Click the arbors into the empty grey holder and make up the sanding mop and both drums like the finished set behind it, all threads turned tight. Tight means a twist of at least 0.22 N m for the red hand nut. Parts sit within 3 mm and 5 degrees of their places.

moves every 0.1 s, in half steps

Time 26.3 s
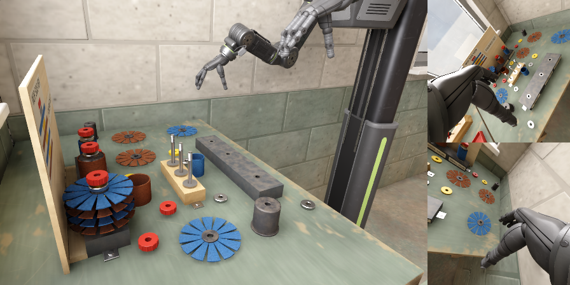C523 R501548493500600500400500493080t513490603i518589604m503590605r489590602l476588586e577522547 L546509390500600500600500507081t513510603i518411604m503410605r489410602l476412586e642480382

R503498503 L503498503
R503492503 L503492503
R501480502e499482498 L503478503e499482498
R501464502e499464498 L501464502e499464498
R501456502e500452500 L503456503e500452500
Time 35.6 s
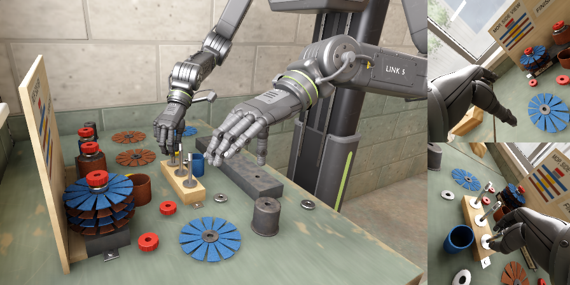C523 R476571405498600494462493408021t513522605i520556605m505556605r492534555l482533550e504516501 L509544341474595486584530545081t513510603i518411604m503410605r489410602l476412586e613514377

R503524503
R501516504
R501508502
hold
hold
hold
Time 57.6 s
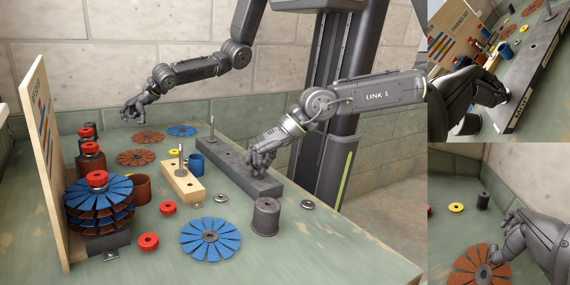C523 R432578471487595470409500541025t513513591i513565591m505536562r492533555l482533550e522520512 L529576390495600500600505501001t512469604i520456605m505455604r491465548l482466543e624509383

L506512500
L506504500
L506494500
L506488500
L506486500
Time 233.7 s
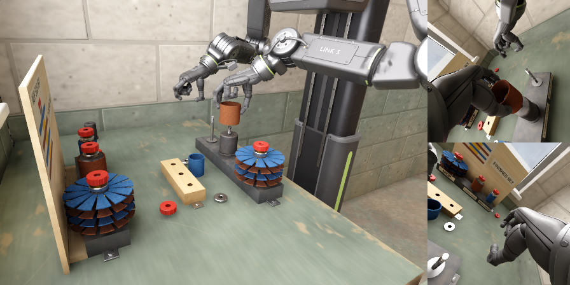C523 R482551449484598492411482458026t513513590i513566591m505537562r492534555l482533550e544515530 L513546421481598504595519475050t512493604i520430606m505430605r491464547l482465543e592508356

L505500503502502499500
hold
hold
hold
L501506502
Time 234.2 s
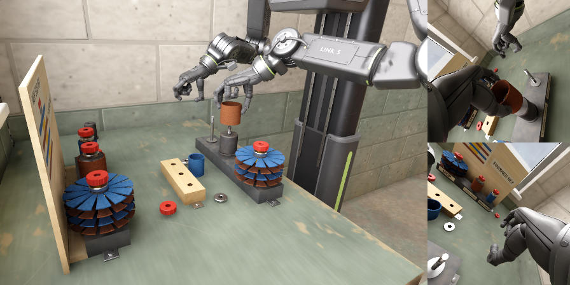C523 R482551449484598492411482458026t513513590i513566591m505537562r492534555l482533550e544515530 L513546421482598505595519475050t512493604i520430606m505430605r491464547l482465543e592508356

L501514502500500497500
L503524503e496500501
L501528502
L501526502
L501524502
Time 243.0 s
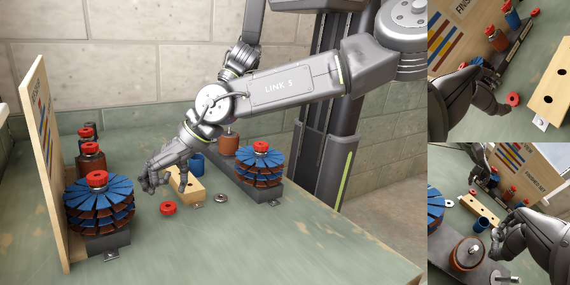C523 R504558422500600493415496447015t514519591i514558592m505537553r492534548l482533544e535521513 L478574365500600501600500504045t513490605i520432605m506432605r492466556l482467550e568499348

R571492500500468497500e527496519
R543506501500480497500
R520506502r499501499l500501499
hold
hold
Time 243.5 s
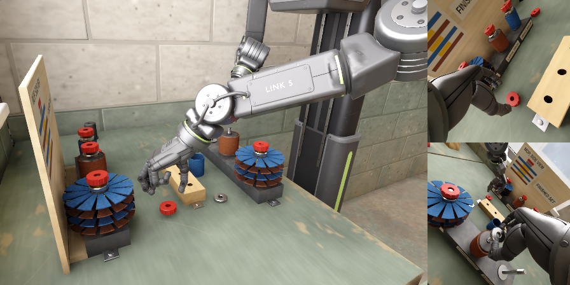C523 R513557421502600493424497435016t514519591i514558592m505538553r491536547l482535543e539521515 L478574365500600501600500504045t513490605i520432605m506432605r492466556l482467550e568499348

hold
R500504500 L501510504
R498510501 L502522506
R497514500498500501500 L501536504
R498516501 L501542502
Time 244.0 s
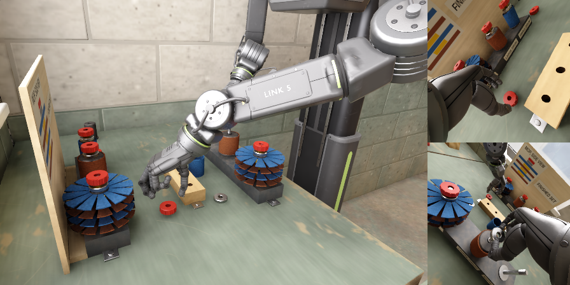C523 R513558421502600493424497435016t514519591i514558592m505538553r491536547l482535543e538521515 L478576365500600501600500504045t513490605i520432605m506432605r492466556l482467550e567501350

R501516502 L501540502
R503516503 L501532502
R501520502 L501522502
R501524502 L501514502
R501522502 L501508502
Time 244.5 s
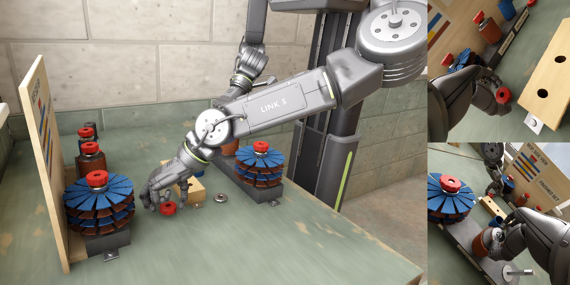C523 R512563421502600492424497435016t514519591i514558592m505538553r491536547l482535543e539521515 L478584365500600501600500504045t513490605i520432605m506432605r492466556l482467550e565503353

R501518502
R501510502
hold
hold
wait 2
Rt499505498
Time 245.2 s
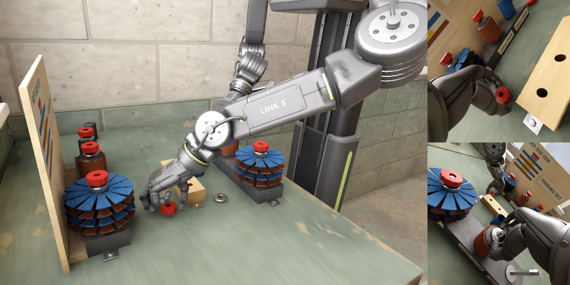C523 R512566421502600492424497435016t514519591i514558592m505538553r491536547l482535543e539521515 L478585365500600501600500504045t513490605i520432605m506432605r492466556l482467550e565503354

hold
hold
R503500500t500503499i501496499 Lt500495500i500505500m500505500
Rt501500500i500499500
Rt501499500i500501500 Lt500495500i500505500m500505500
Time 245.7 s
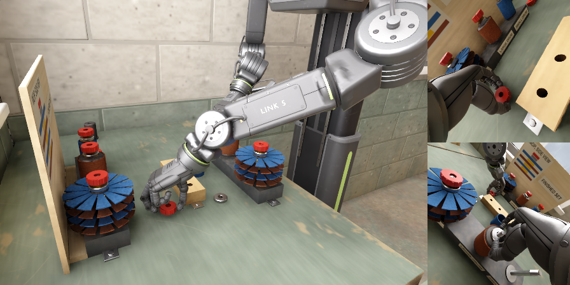C523 R513566421502600492424497435016t513519591i514559592m505538553r491536547l482535543e539521515 L478585365500600501600500504039t513487605i520435605m506435605r492466556l482467550e565503354

R501498502t500498500i500501500 Lt500496500i500505500m500505500
Rt500497499i500502499 Lt500496500i500505500m500505500
Rt500497499i500502499 Lt500496500i500505500m500505500
Rt499494500i499506499m500499503r500500502l500499503 Lt500496500i500505500m500505500
Rt499497500m500499506r500499503 Lt500499500i500501500m500501500
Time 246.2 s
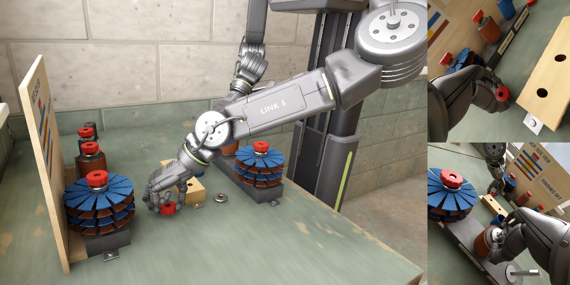C523 R513566421502600492424497435022t514515590i514562591m505537553r491536547l482535543e539521515 L478585365500600501600500504029t513483605i520441606m506441606r492466556l482467550e565503354

Rm500499506r500499506l501498505 Lt500492498i499502499m500502499r500500499l500500499
Ri500501500m500500505r500499505 Lt501486497i499505499m499505498r500500497l500500498
Rm500500504r500500503l500500502 Lt501484496i499507498m499507497
Rm500500502r500500502l500500501 Ll501500498
R501492502m500500503l500500501 L501492502t501485497i499509498m500508498r500500498l501500498
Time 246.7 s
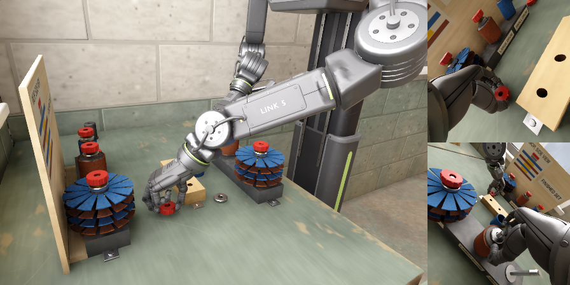C523 R513566421502600492424497435025t513513590i513566591m505536561r491534554l482533548e539521515 L478585365500600501600500504027t513481604i520441605m505442605r492466553l482467548e565503354

R501480502 L503480503m500508498r500500498
R490468506500502500500r500500501l501500501 L504460505r500500498l500500498
R469460513500508503500 L508442512500504500500
R440468525500514503500 L517428530500510500500r500500498l500500498e523474465
R409482535500520506500r500499501l500500501 L530422551499514498500e530474464
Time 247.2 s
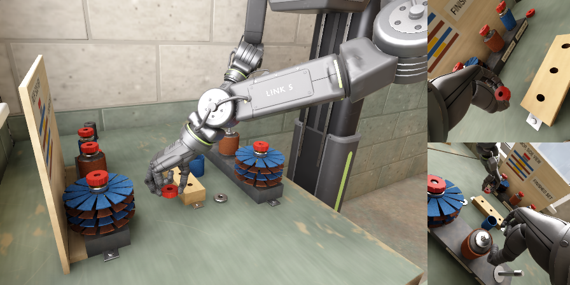C523 R505559424500600492420496440025t513513590i513566591m505536563r491534555l482533549e538521516 L480574368500600500600500501027t513482605i520442605m505442605r492466550l482467545e568501350

R389496542501524507500 L544422570500516500500e535478470
R380504547501526507500 L551428585500516500500t501484496i499507498r500499498l500499498
R378504548501528507500e455494509 L556434591500518500500
R378504548499528508500 L558436593500518500500
R377504547501528510500 L559440594502518499500
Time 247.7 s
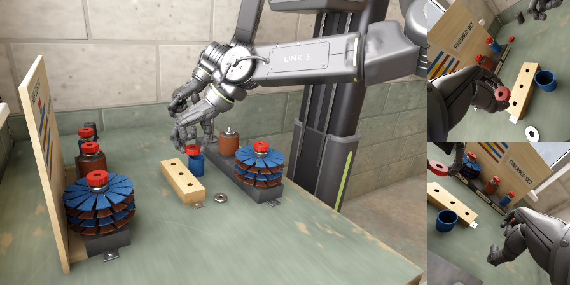C523 R481560433495600493411492455025t513513590i513566591m505536563r491533556l482533550e528519519 L490560384499600499599501489027t513481605i520442605m505442605r492465548l482466543e576498345

R377504547501528510500 L559444597502518499500
R377504547502528509500 L560452598502518499500r500499499l500499500
R377504547502528509500 L563462602502518499500
R379506546501528507500 L564478603502518499500e503522521
R379506546499528508500 L564494603500516500500e502530530
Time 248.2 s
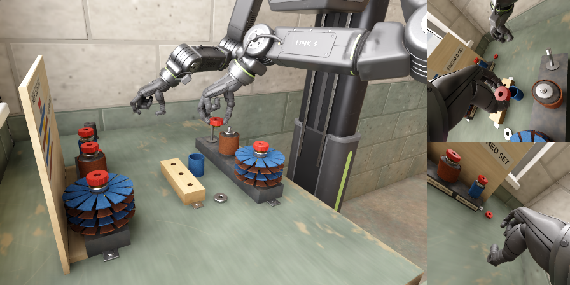C523 R450561444487599496404486477025t513513590i513566591m505536563r491533556l482533550e520518516 L504550408500600500597500475027t513481605i520442605m505442605r492464547l482465543e579500347

R379504546501526510500 L559506594500516500500
R379504546501526510500e447488474 L549514579500514500500
R379504546501522507500e440482475 L533514554
R377504547501514504500 L519510528
R379504546 L508504509502502499500
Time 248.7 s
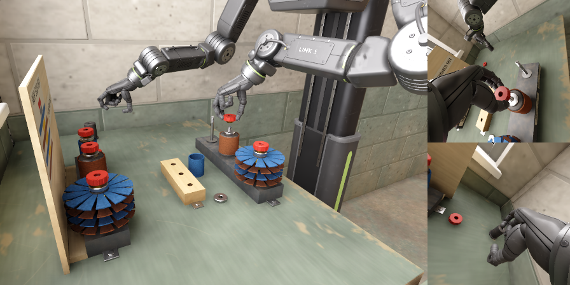C523 R425563453482598498402482492025t513513590i513566591m505536563r491533556l482533550e507515512 L512552421500600500595500468027t513481605i520442605m505442605r492464547l482465543e580506353

R379504546
R389502542
R406502535 L501498502
R437500525
R468498512
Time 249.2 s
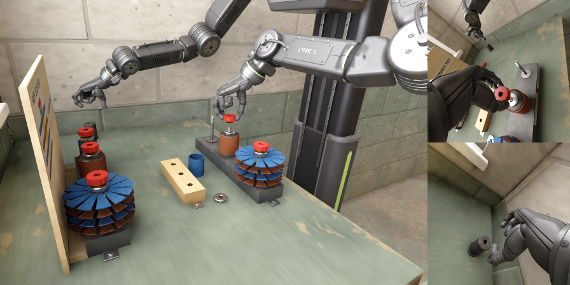C523 R401564462482598499402482493025t513513590i513566591m505536563r491533556l482533550e493508507 L512553422500600500595500467027t513481605i520442605m505442605r492464547l482465543e580506353

R491498505
hold
hold
hold
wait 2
R503498497 L502500499
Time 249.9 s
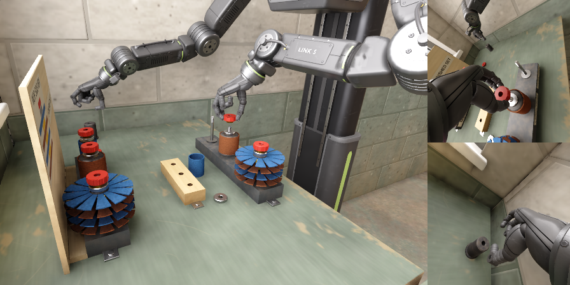C523 R400564463482598499402482493025t513513590i513566591m505536563r491533556l482533550e492508506 L512553422500600500595500467027t513481605i520442605m505442605r492464547l482465543e580506353

hold
hold
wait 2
L504504499t500482495i499509498m500508497r499499500
L504508499m500509497
L504512499
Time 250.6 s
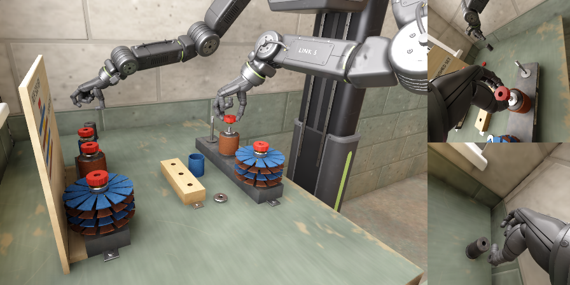C523 R400564462482598499402482493025t513513590i513566591m505536563r491533556l482533550e492508506 L513553421500600500595500467026t512481604i520442605m505442605r491464547l482465543e580506353

L503514500
L503514500
L503514500
L503514500
L501514502498508501500
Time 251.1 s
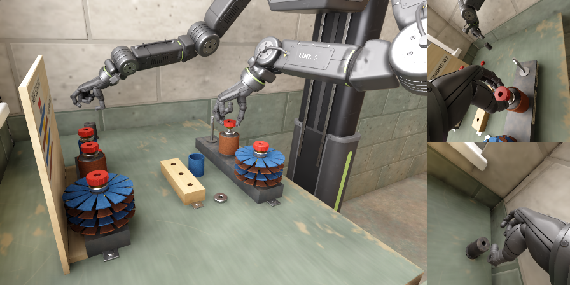C523 R400564462482598499402482493025t513513590i513566591m505536563r491533556l482533550e492508506 L513557421500600501595500467026t511481604i520442605m505442605r491464547l482465543e581507354

L501510502498544501500
L501504502500586500500t502482495i498509498
L503502500502616499500
L502500499502626499500
L500500497502628499500
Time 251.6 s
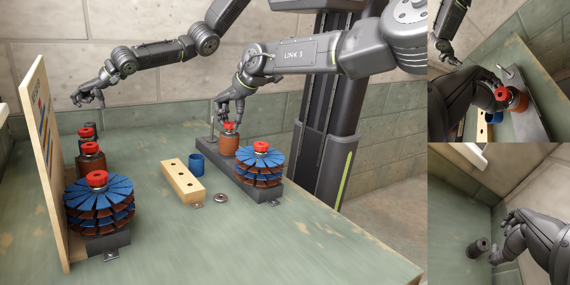C523 R400564462482598499402482493025t513513590i513566591m505536563r491533556l482533550e492508506 L513558422500600500566500424026t511481604i519442605m505442605r491464547l482465543e567494344

L500500497500628500500
L500500497499628498500
L500500500500628497500
L500500500500630497500
L502500499503630497500
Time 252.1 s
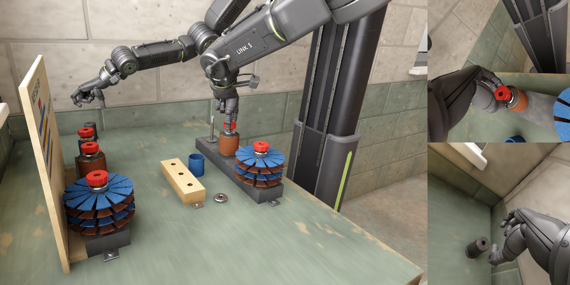C523 R400564463482598499402482493025t513513590i513566591m505536563r491533556l482533550e492508506 L513558422500600499464499407026t514481604i520441605m505442605r491464547l482465543e542481348

L503500500502630499500e414492578
L501500502502630499500e406474588
L501500502499630498500e401454597
L501500502497630500500e406442606
L503500500497630500500
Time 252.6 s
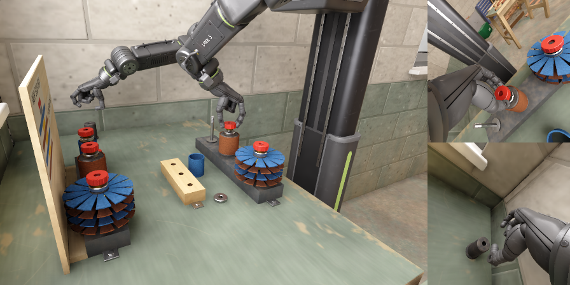C523 R400564462482598499402482493025t513513590i513566591m505536563r491533556l482533550e492508506 L513558422500600501402500479026t514481604i520441605m505442605r491464547l482465543e522475367

L502500499498632501500e443462596
L502500499500632500500t499483496e450460598
L502498499498630501500e455452596
L502500499497630500500e466454589
L502500499497622500500
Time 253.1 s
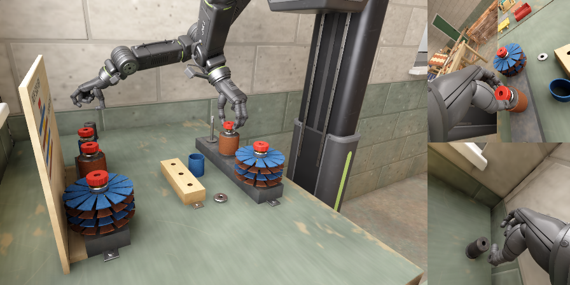C523 R400564462482598499402482493025t513513590i513566591m505536563r491533556l482533550e492508506 L513558421500600501429499571026t513481604i520441605m505442605r491464547l482465543e511465387

L502500499497586500500
L502500499500544500500
L502500499500514500500
hold
hold
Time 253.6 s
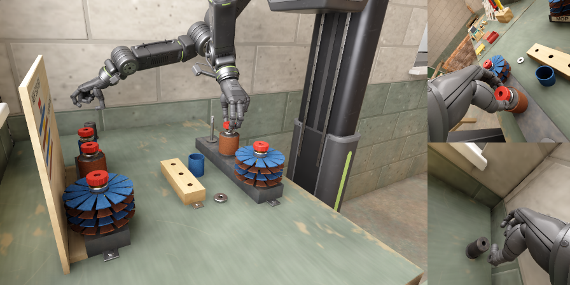C523 R400564462482598499402482493025t513513590i513566591m505536563r491533556l482533550e492508506 L513558421500600500461500592027t512481604i519442605m505442605r491464547l482465543e510463393

L503498500500456500500t500486497i499507499m501507498
L504498502501412502500t500495499i500502499m500502499
L504498502501380502500t501501500i500499500m499500500
L504498502500372500500t501502500m499500500e532544420
L503498500500370500500t501502500i499499500m500499500
